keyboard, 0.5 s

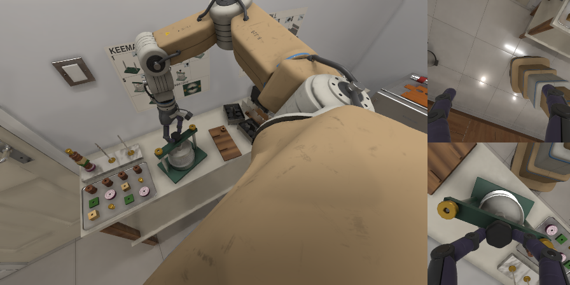R -152 460 400, 0 100 0, -37 0 -93, 34, tips 0 -25 145, 0 25 146. L -507 316 -238, 0 100 0, 56 0 83, 126, tips 0 75 146, 0 -74 147. Base. Head -56 52. Camera 661, 0 79 62, 100 0 0

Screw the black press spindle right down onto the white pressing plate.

R> e63 x15
